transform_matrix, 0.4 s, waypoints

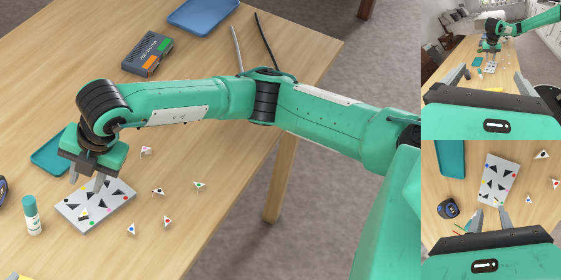R 635 -164 890, 21 2 -98, -97 -11 -21, 35. L 618 147 1089, 0 -96 -29, -95 9 -28, 110. Camera 230 468 1791, 19 -66 -72, -93 -35 8
right matrix: 0.109 -0.972 0.207 0.635 -0.994 -0.107 0.019 -0.164 0.004 -0.208 -0.978 0.890; gripper: 0.035
left matrix: -0.298 -0.954 -0.003 0.618 -0.277 0.089 -0.957 0.147 0.913 -0.285 -0.291 1.089; gripper: 0.110

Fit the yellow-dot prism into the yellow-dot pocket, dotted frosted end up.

right matrix: -0.025 -1.000 0.000 0.637 -1.000 0.025 -0.005 -0.152 0.005 0.000 -1.000 0.826
left matrix: -0.299 -0.954 -0.003 0.618 -0.276 0.089 -0.957 0.147 0.913 -0.286 -0.290 1.090
